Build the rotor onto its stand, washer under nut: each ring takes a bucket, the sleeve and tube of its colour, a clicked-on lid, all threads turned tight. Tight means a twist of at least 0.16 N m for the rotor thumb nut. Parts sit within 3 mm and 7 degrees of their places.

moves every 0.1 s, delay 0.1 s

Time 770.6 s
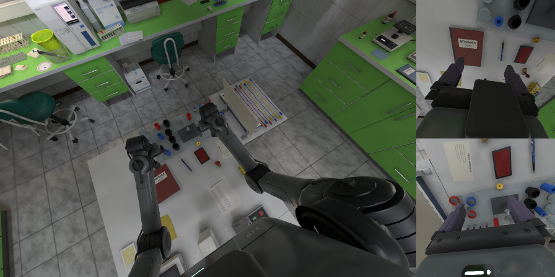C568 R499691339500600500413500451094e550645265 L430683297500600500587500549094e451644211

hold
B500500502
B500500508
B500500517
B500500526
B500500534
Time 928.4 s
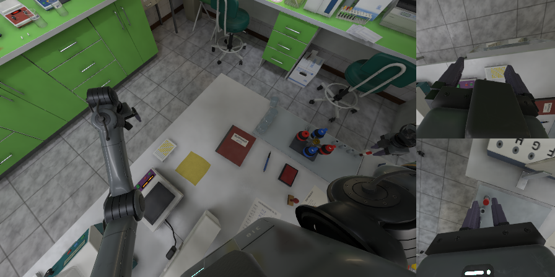C568 R719675301527596496484500401028e647559275 L406649327484599507584510554094e437621239

R500500500
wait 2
R500505500
R500511500
R500517500500500501500
R501519500500499501480
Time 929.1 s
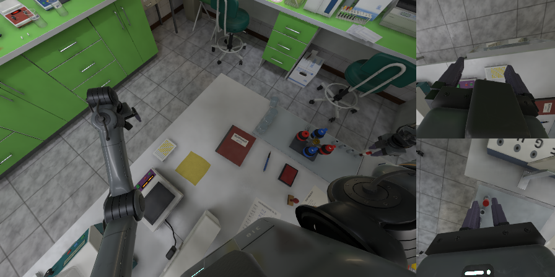C568 R719679301526596495484500401028e647561276 L406649327484598507584510554094e437621239

R500515500
R500509500
R500504500
hold
hold
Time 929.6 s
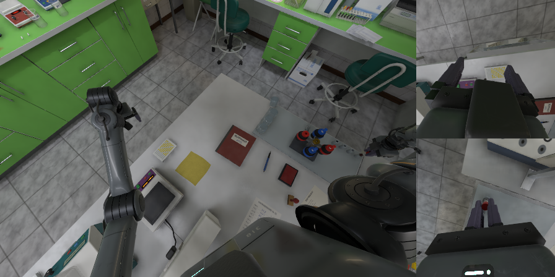C568 R719684301526596496485500401014e646568280 L406649327484599507584510554094e437621239

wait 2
R500499500
R500495499
R500488499
R501477500
R499470501
R494473502
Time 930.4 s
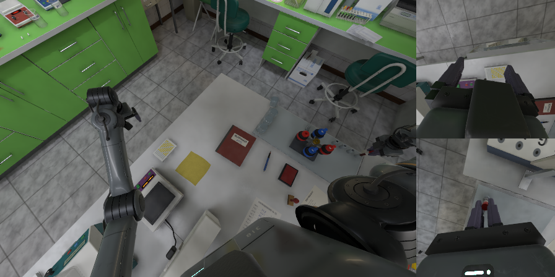C568 R719679301526596496485500401014e647562277 L406649327484598507584510554094e437621239

R488480503500498501500
R479487506500495501500
R471490508500492500500e497474494
R462490510500489500500
R456488513500488500500
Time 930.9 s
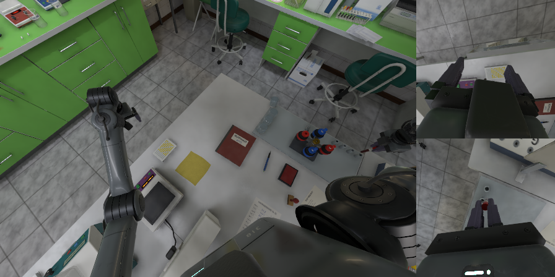C568 R711668303526597498492500400014e647548271 L406649327484598507584510554094e437621239

R453487514500488501500
R452487513500488501500
R452488513500488500500
R453488513500488500500
R453488513499488500500
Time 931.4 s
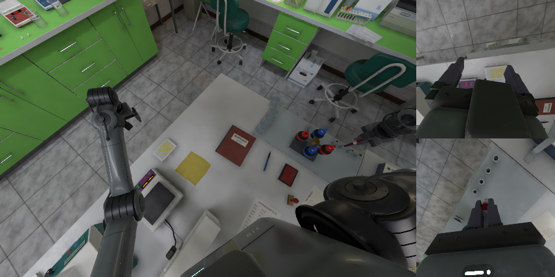C568 R685661310526596504515500401014e644534267 L406649327484598507584510554094e437621239

R453488513499487500500
R452488513500487501500
R452487513500488501500
R453487513500488500500
R454488513500488500500
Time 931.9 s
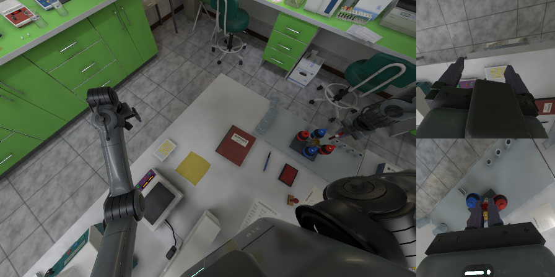C568 R659654317524596510538500408014e641527266 L406649327484598507584510554094e437621239

R458490511500489500500
R464491509499491500500e500501502
R474494508499492501500
R481497506500493501500
R486504504500496500500
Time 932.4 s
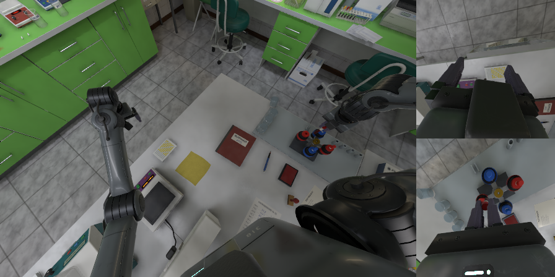C568 R637649323522597514557499418014e640526267 L406649327484598507584510554094e437621239

R488511503
R492513502
R497510501
R500505500
hold
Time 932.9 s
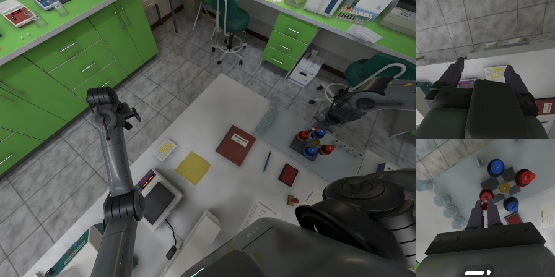C568 R633654324522597515558499419014e641530271 L406649327484598507584510554094e437621239

hold
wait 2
R501502500
R501505501
R501507501
R500508500
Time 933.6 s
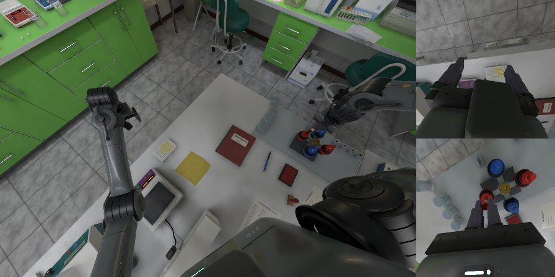C568 R633655325522597515558499419014e641531271 L406649327484599507584510554094e437621239

R500512499
R500518500
R500520500
R500518500
R500515500
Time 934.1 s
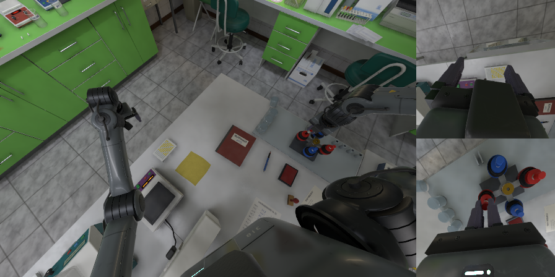C568 R633663324522597515558499419014e642537276 L406649327484598507584510554094e437621239

R500513500
R500510500
R500508500500500500514
hold
hold
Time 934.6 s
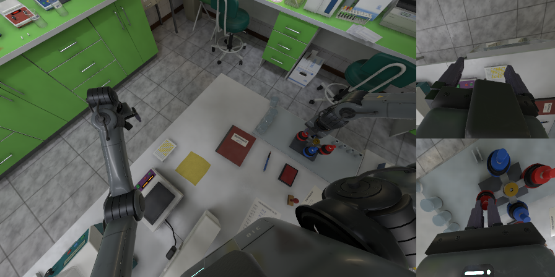C568 R633669325522597515558499419014e642541278 L406649327484598507584510554094e437621239

hold
hold
hold
R500498500
R500494500
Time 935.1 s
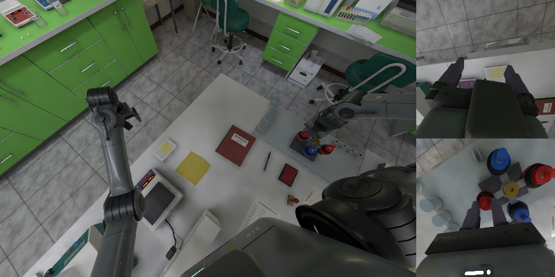C568 R633669325522597515558499419028e642541278 L406649327484598507584510554094e437621239

R500488500
R497482502
R494480505500500500532
R489487510499502502500
R484497513498504503500
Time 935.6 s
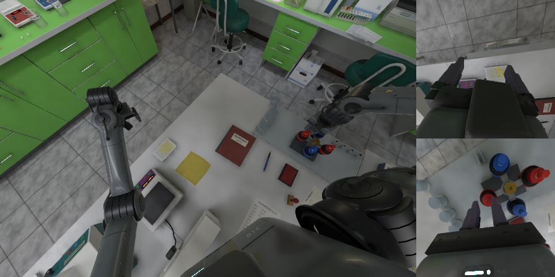C568 R631661326521597515558499419029e642537276 L406649327484599507584510554094e437621239

R475506519497505505500
R468512525497506506500
R464514529497507506500
R462514530497508507500
R462514530496508507500
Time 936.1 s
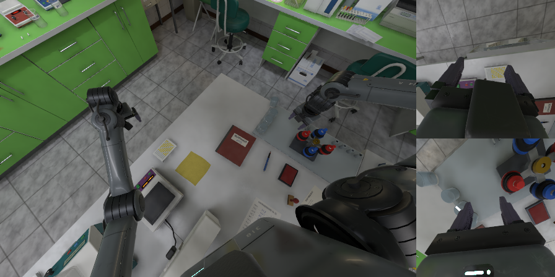C568 R613667340511599507547501412060e641557286 L406649327484598507584510554094e437621239

R464513529497507506500
R468512525497506506500
R474512520497506505500
R481513516498504504500
R486516512500502502500
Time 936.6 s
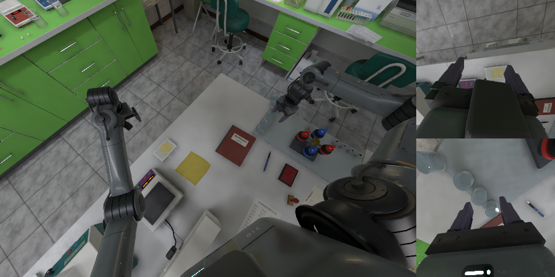C568 R598673352501600500537500407060e635578294 L406649327484598507584510554094e437621239

R491520508500501501500
R494522504
R498517502
R500511501
R501505500
